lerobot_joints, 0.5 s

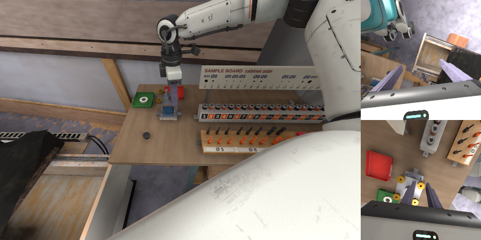R joints 120 29 -128 85 -61 72 150, 524 -193 134, 0 0 -100, -95 30 0, 34. L joints -8 125 41 112 -46 101 -138, 318 305 345, 0 0 -100, 0 100 0, 128. Torso joints 345. Base. Head -26 50. Camera 139 -34 489, 57 -29 -77, -45 -90 0
{"right_j1.pos": 119.6, "right_j2.pos": 28.8, "right_j3.pos": -128.0, "right_j4.pos": 85.0, "right_j5.pos": -61.1, "right_j6.pos": 71.8, "right_j7.pos": 150.2, "right_grip.pos": 27, "left_j1.pos": -7.6, "left_j2.pos": 124.9, "left_j3.pos": 40.6, "left_j4.pos": 111.9, "left_j5.pos": -45.7, "left_j6.pos": 100.8, "left_j7.pos": -138.4, "left_grip.pos": 100, "t1.pos": 344.6, "forward.pos": 0.0, "left.pos": 0.0, "turn_left.pos": 0.0, "pan.pos": -26.5, "tilt.pos": 50.1}

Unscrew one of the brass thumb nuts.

{"right_j1.pos": 119.6, "right_j2.pos": 28.8, "right_j3.pos": -128.0, "right_j4.pos": 85.0, "right_j5.pos": -61.1, "right_j6.pos": 71.8, "right_j7.pos": 150.4, "right_grip.pos": 0, "left_j1.pos": -7.6, "left_j2.pos": 124.8, "left_j3.pos": 40.6, "left_j4.pos": 111.9, "left_j5.pos": -45.7, "left_j6.pos": 100.8, "left_j7.pos": -138.4, "left_grip.pos": 100, "t1.pos": 344.6, "forward.pos": 0.1, "left.pos": 0.0, "turn_left.pos": 0.0, "pan.pos": -26.5, "tilt.pos": 50.0}
